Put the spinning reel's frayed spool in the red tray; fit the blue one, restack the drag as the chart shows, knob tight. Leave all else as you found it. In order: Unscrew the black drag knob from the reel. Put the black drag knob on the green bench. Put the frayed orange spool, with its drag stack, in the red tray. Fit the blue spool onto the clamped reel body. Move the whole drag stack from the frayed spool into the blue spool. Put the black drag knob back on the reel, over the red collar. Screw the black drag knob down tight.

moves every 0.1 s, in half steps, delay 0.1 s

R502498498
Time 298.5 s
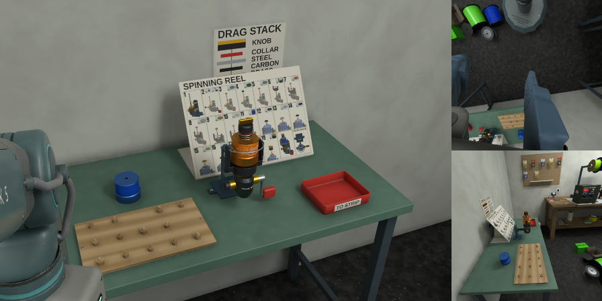C531 R460615323500600499401500510090e483511239

B502501500
B509504501
B518509502
B527514502
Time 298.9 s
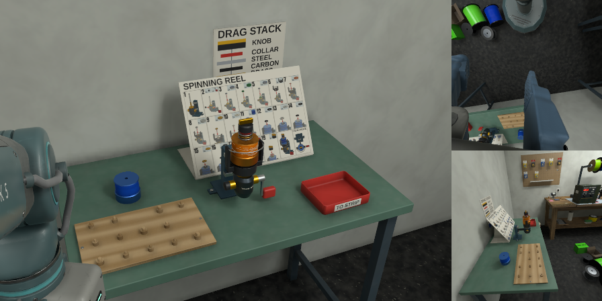C531 R458614326500600499401500510090e481511243

B536519503
B544523503
B551526504
B556529505
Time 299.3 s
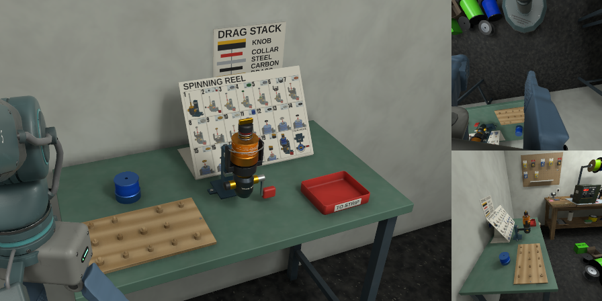C531 R450615343500600499400500509090e474511260

B561532505
B565534505
B567534505
B567534506
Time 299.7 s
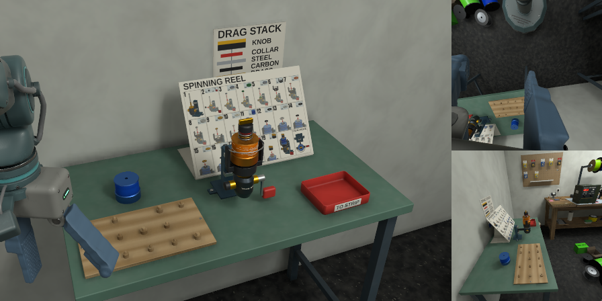C531 R438615369500600499400500508090e463511286

B566534506
B564533505
B560531505
B555529505
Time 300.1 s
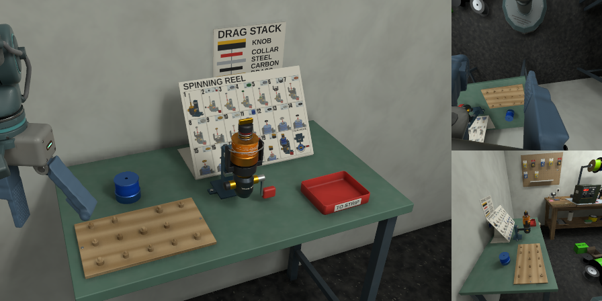C531 R425615395500600499400500506090e452511312

B549526504
B542522503
B534517503
B525513502
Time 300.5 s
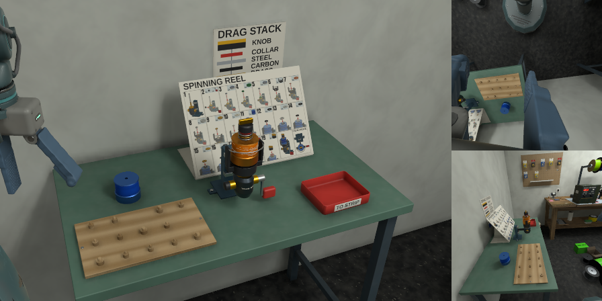C531 R416615413500600499400500505090e443511330

B515508501
B507503500
B504497501
B507491501
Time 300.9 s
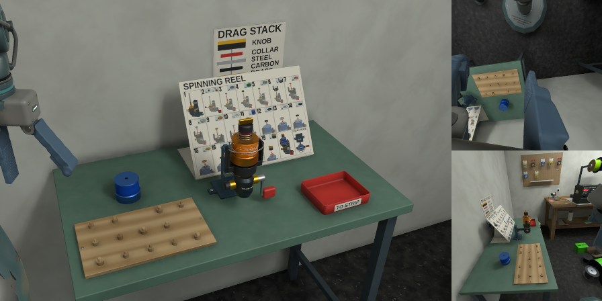C531 R414614416500600499400500505090e442511334

B512485501
B517480502
B522474503
B527469503
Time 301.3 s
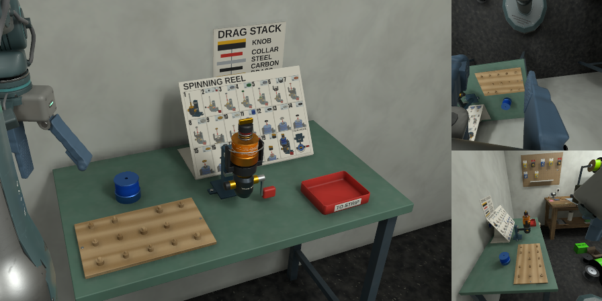C531 R421615423500600499400500504090e449511341

B532464503
B536459504
B540455504
B543451505
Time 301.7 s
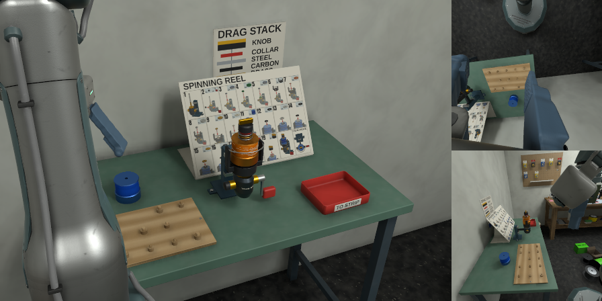C531 R436615436500600499400500503090e465511354

B546448505
B549446505
B550444505
B551442506
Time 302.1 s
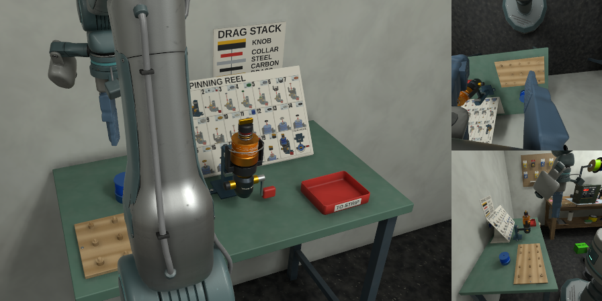C531 R454615451500600499400500502090e481511367

B552441506
B553441506
B552442505
B551442505
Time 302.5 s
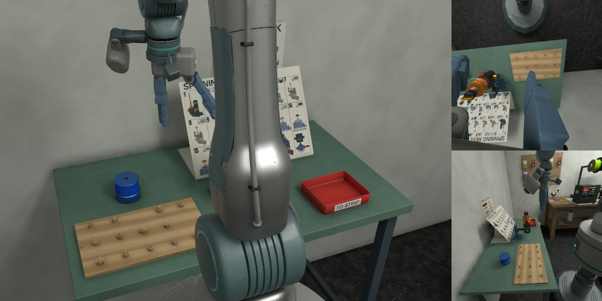C531 R479615473500600499400500500090e510511393

B549444505
B548446506
B545450505
B542453505
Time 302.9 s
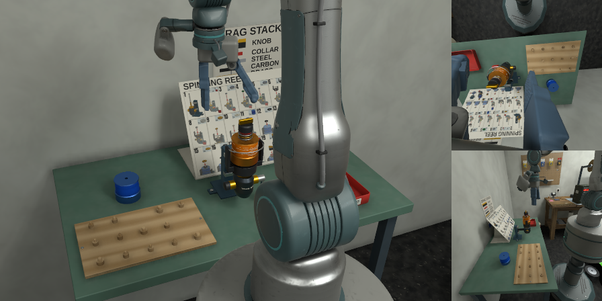C531 R499615492500600499400500499090e532511412

B538457504
B535461504
B531465503
B526470503
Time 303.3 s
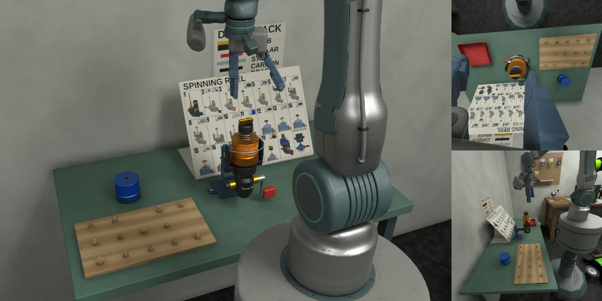C531 R514615506500600499400500498090e547511426

B521476502
B516482502
B511488501
hold
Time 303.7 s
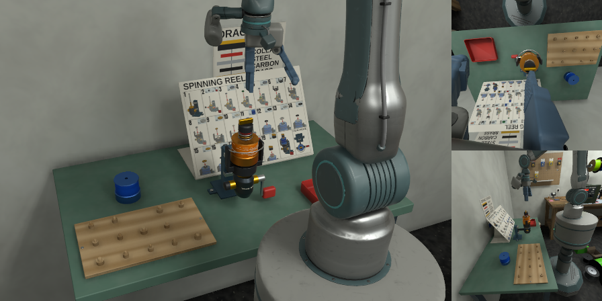C531 R521615513500600499400500497090e555511433

hold
hold
R498504502502530500496
R502512508502560500491
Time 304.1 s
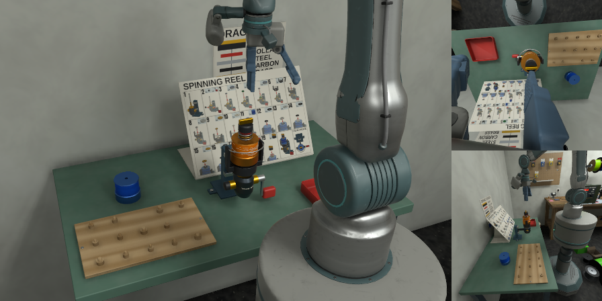C531 R521615513500600499400500503090e555511434

R500520510502588502500
R500522510500604502492
R500522510500612502500
R500522510500614500494
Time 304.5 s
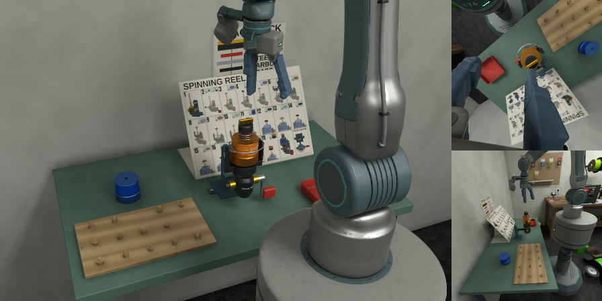C531 R521619516500600500424500566076e554512437

R500522510500614500500
R498524511502616500495
R500524510502616500500
R502528508500614500496
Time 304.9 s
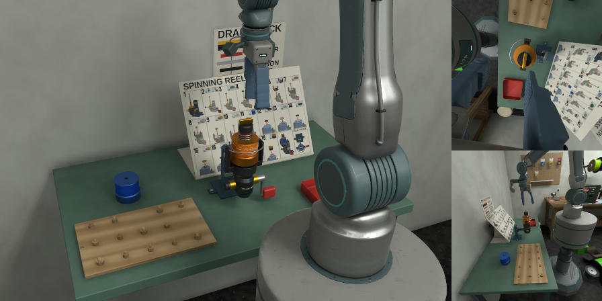C531 R521625518500600500495500600065e552513441

R504534507500612502500
R505542503500608502500
R509552496500594500500
R512552491500574500500
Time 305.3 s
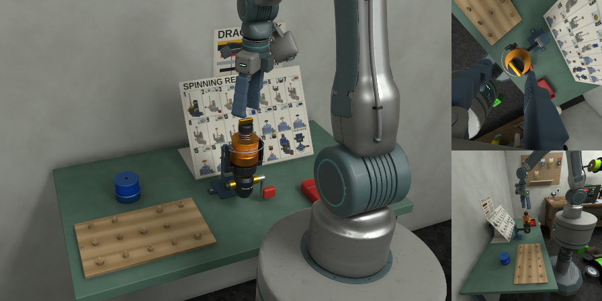C531 R521633519500600500563500577061e550514446

R508536492502542500500
R505512495502516500500
hold
hold
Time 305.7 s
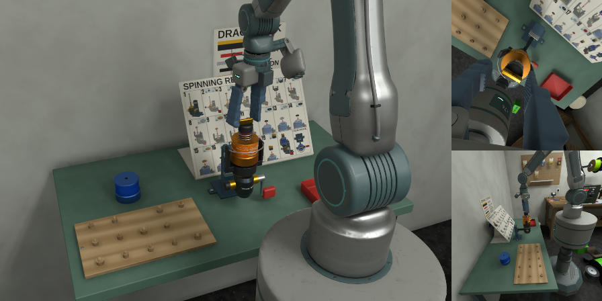C531 R522638518500600500577500564061e550515448

hold
hold
hold
R503496497
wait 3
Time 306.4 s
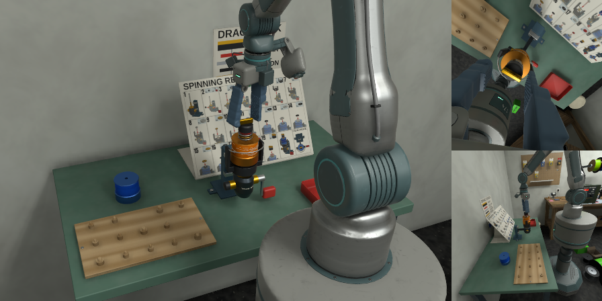C531 R523638518500600500577500564061e550515448

R497512495500500500488
R494524491500500500485
R492526490
R494516493500500500478
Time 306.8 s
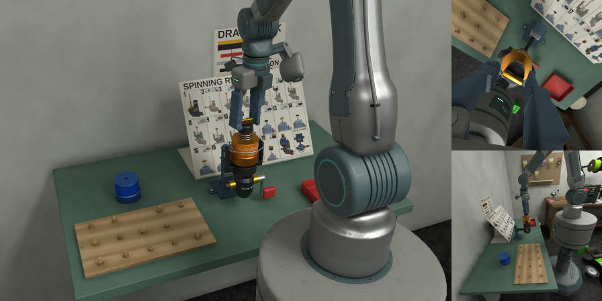C531 R522642517501600500577500564046e549515450

R497506495
hold
hold
R502502500500492502500
R496502501500454500500
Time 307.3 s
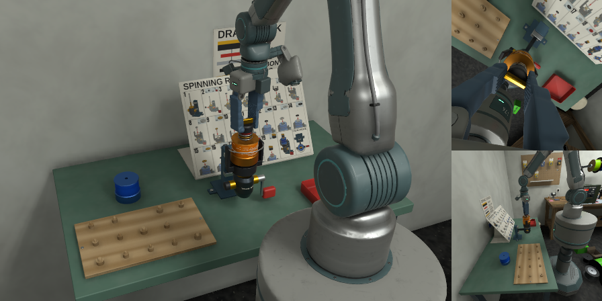C531 R521642517501600500577500564037e548515450

R489500505500412500500
R484500504500386498500
R484500502500380500500
R483500498500380500500
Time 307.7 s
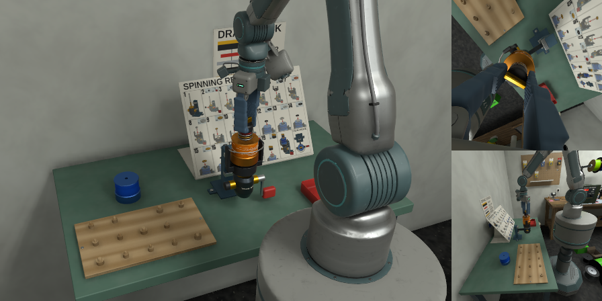C531 R519642518500600500527500596037e547516451

R482500494502380500500
R483500489500380500500
R487500487500380500500
R488500482500380500500
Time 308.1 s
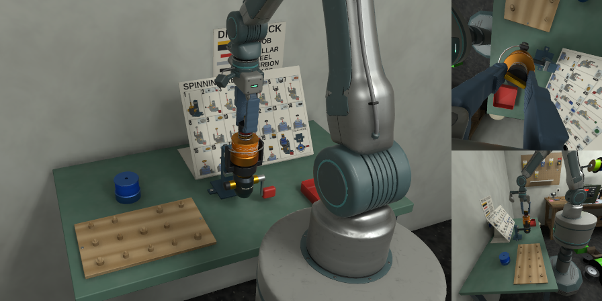C531 R515642518501600500448501585037e546516451

R491500479500380500500
R495500479500380500500
R499500478500380500500
R503500477500380500500
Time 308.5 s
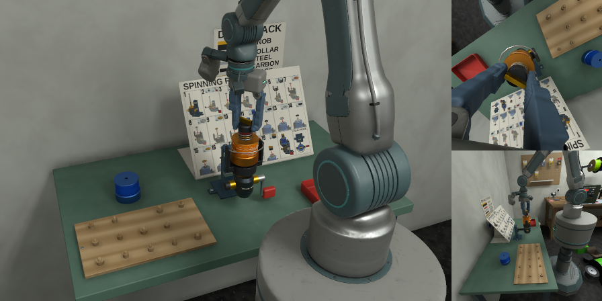C531 R513642515500600500402500519037e546516449

R507500478500380498500
R512500479500380498500
R514500482500380498500
R517500484500380498500
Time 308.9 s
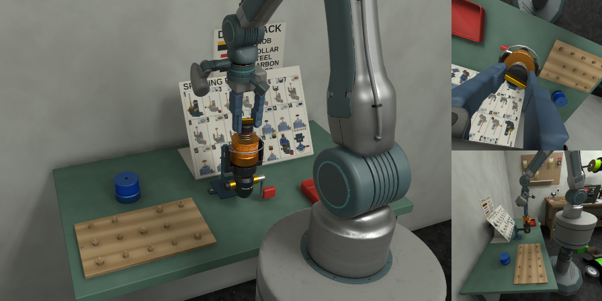C531 R513642512500600501414500449037e547515447

R520500487499380496500
R521500491499380496500
R521500495501380496500
R522500499502380498500
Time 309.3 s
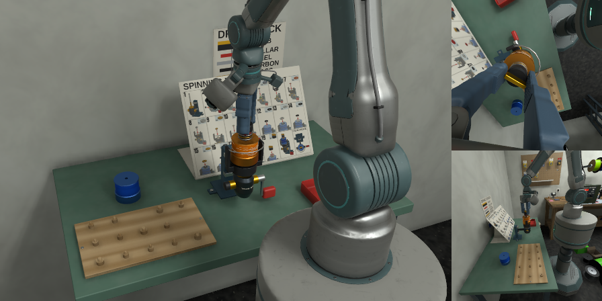C531 R517642509499600500490500401037e548514445

R521500503502380498500
R518500508502382498500
R517500511502382498500
R513500513502380498500
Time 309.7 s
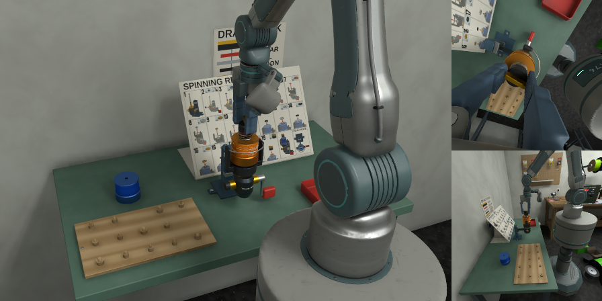C531 R520642510499600499566500425037e549514446

R510500516503380497500
R506500517503380497500
R504500516503388497510
R500500510502426498500
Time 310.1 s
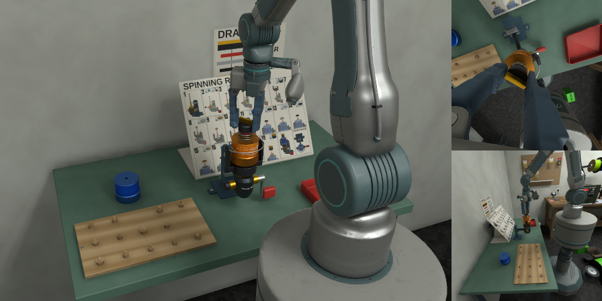C531 R522642514499600499600501498037e549515448

hold
R500498500504494499500
R501498496502508500500
R504498489502548500500
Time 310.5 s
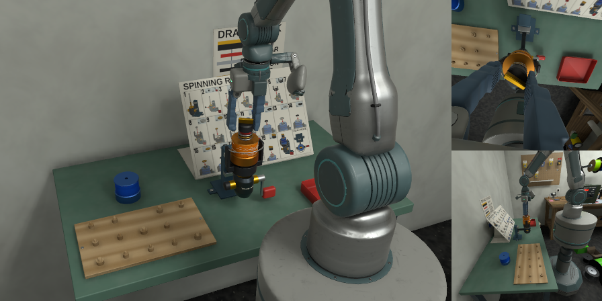C531 R522642515500600500598500521047e549515448

R506498482500590500500
R503498477500614502500
R497498476500620502500
R491498479500622502500
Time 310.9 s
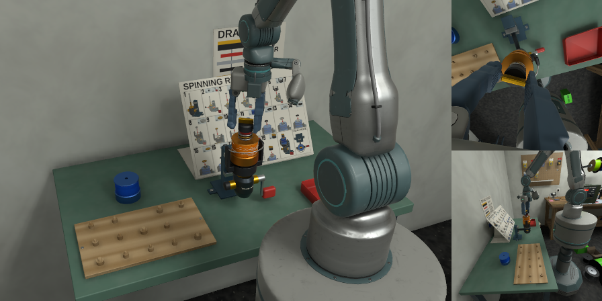C531 R522643512500600500592500461047e550514445

R486498483500622500500
R482498486498620500500
R479498488498620502500
R478498495500620502500
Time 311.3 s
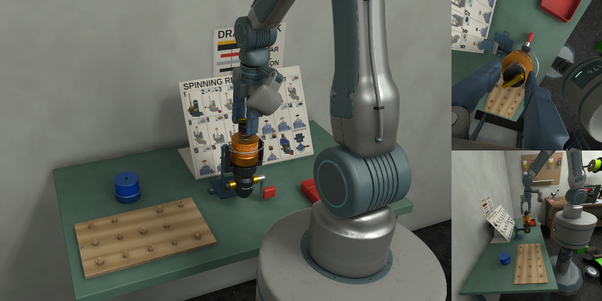C531 R519643509501600500532500405047e549514445

R479498499500620502500
R480498502500620502500
R481498508500620502500
R485496514500620502500
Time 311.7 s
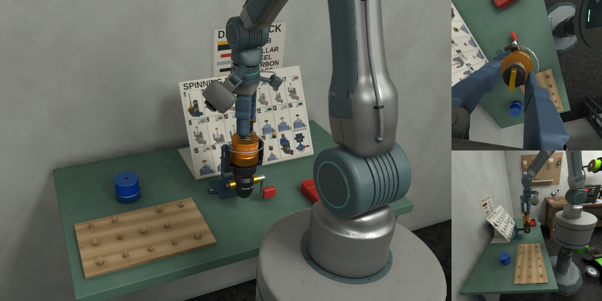C531 R515643509501600500451500413047e547514446

R487496515500620502500
R491498516500622502500
R494498520500622502500
R500498520500620502500
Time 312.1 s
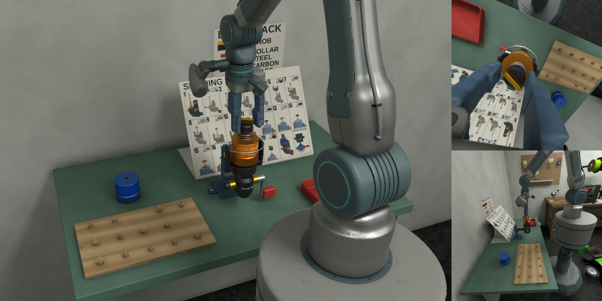C531 R512643513501600499402500478047e545516449

R505496521502620502500
R510498518502620502500
R514498517500620502500
R518498514500620500500
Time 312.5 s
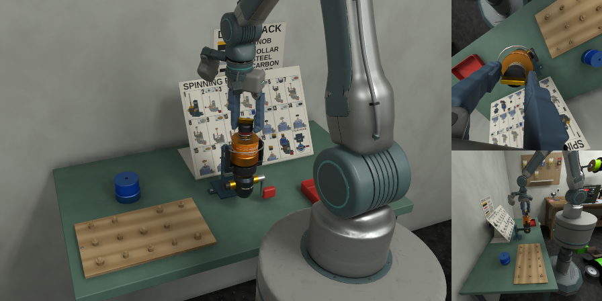C531 R513643517500600500419500558047e545517451

R521496512500620500500
R524496507502620500500
R525496501502620500500
R524498497500620500500
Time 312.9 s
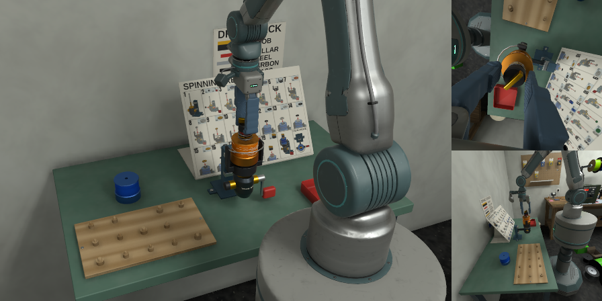C531 R517643519500600500489500599047e547516452

R523498493500620500500
R520498487500620500500
R514498482500612500500
R509498486500574500500
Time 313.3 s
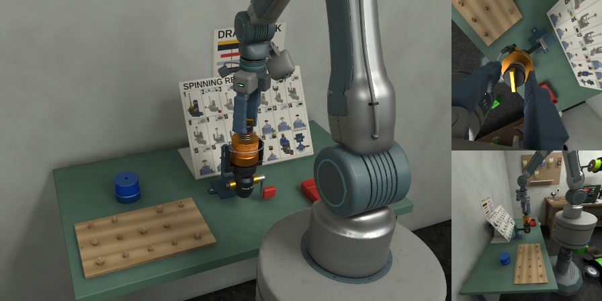C531 R521643518500600500566500575047e548516450

hold
R502498498500504500500
R502498498
hold
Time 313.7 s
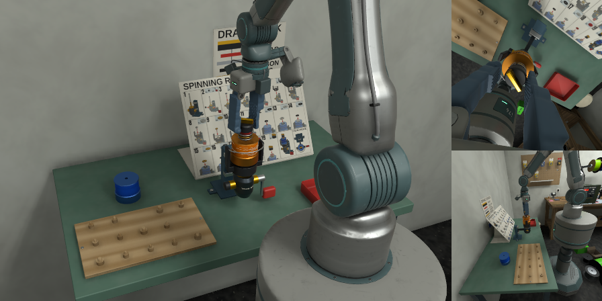C531 R521643517500600500581500558047e549515450

R502498498500500500481
R502498498
hold
hold
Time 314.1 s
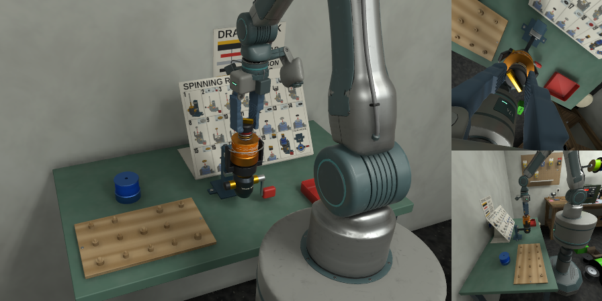C531 R521643517500600500581500558036e548515450

hold
hold
R500496502500474500500
R493496506500430500500
R487496507500394500500
